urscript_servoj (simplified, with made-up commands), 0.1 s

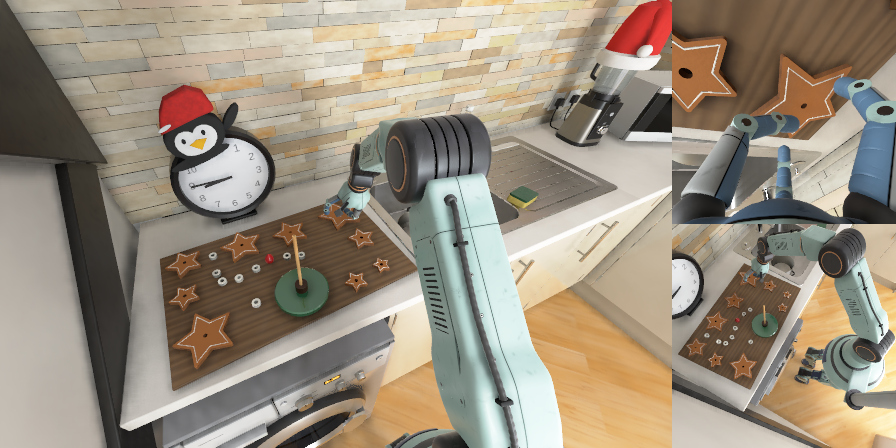R joints 19 38 80 14 37 -28, 622 -195 955, 33 0 -95, 95 -1 33, 77, tips 0 10 134, 56 33 147, -56 33 147. Torso joints 282. Base. Camera 45 170 1539, 64 -36 -68, -49 -87 0
servoj([0.3386, 0.6704, 1.3997, 0.2448, 0.6467, -0.4899])
rq_move(116)
set_thumb([0.000, 0.010, 0.134])
set_index([0.056, 0.033, 0.147])
set_middle([-0.056, 0.033, 0.147])
set_torso([0.282])
set_base([0.000, 0.000, 0.0000])

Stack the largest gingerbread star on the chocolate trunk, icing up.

servoj([0.3318, 0.6869, 1.4118, 0.2495, 0.6178, -0.4918])
set_thumb([0.000, 0.011, 0.133])
set_index([0.056, 0.032, 0.147])
set_middle([-0.056, 0.032, 0.147])
set_base([0.000, 0.000, -0.0001])
